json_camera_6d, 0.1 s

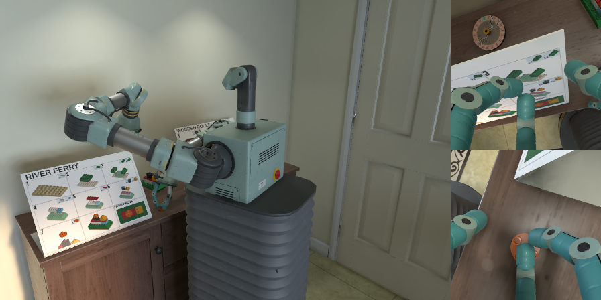R -284 242 1495, -26 95 -16, -52 0 85, 30, tips 0 -49 147, 10 6 146, -7 4 145. L -409 -30 1357, -35 71 61, 61 -32 72, 31, tips 0 48 147, 10 -6 146, -9 -5 147. Base. Camera 728, 1 -95 -32
{"right": {"position": [-0.284, 0.242, 1.495], "rotation": [-0.813, -0.302, -0.498, -0.524, 0.003, 0.852], "gripper": 0.030, "thumb": [0.000, -0.049, 0.147], "index": [0.010, 0.006, 0.146], "middle": [-0.007, 0.004, 0.145]}, "left": {"position": [-0.409, -0.030, 1.357], "rotation": [-0.708, -0.631, 0.318, 0.611, -0.321, 0.724], "gripper": 0.031, "thumb": [0.000, 0.048, 0.147], "index": [0.010, -0.006, 0.146], "middle": [-0.009, -0.005, 0.147]}, "base": [0.000, 0.000, 0.000]}

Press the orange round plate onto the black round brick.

{"right": {"position": [-0.274, 0.236, 1.519], "rotation": [-0.813, -0.301, -0.498, -0.524, 0.004, 0.852], "gripper": 0.039, "thumb": [0.000, -0.049, 0.147], "index": [0.009, 0.006, 0.146], "middle": [-0.019, 0.013, 0.150]}, "left": {"position": [-0.409, -0.030, 1.358], "rotation": [-0.708, -0.631, 0.318, 0.611, -0.321, 0.724], "gripper": 0.031, "thumb": [0.000, 0.048, 0.147], "index": [0.010, -0.006, 0.146], "middle": [-0.008, -0.005, 0.147]}, "base": [0.000, 0.000, 0.000]}
